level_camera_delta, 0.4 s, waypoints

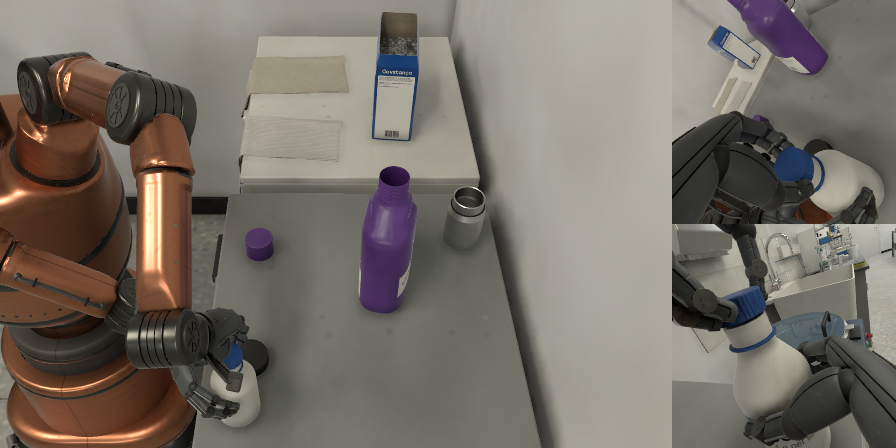R -154 951 531, 93 37 -1, -2 0 -100, 65, tips 13 2 105, 18 79 106, 3 80 105, -11 79 102. L -151 860 529, -2 100 0, -38 0 -93, 33, tips 13 -16 104, 17 -61 105, 3 -62 106, -10 -55 102. Camera 1033, 1 73 68, 100 -1 0

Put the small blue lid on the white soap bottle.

R500500500500500500485t500516500i500492501m500495500r501496501 L500506499500500500485t500485497i500510498m501507498r500500500
